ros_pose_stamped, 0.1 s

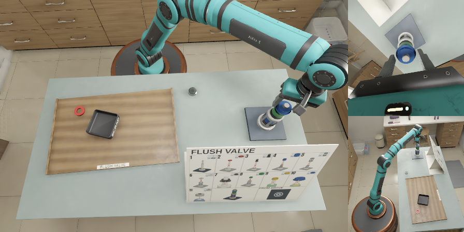R 869 97 1066, -1 0 -100, -84 -54 1, 60. Base. Camera 868 -363 1688, -31 20 -93, 60 80 -3
pose: {position: {x: 0.8690, y: 0.0965, z: 1.0658}, orientation: {x: 0.877, y: -0.480, z: -0.003, w: 0.002}}
gripper: {position: 0.0596}
base: {forward: 0.0000, left: 0.0000, turn_left: 0.000}

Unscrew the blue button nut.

pose: {position: {x: 0.8690, y: 0.0966, z: 1.0654}, orientation: {x: 0.670, y: -0.743, z: -0.004, w: 0.002}}
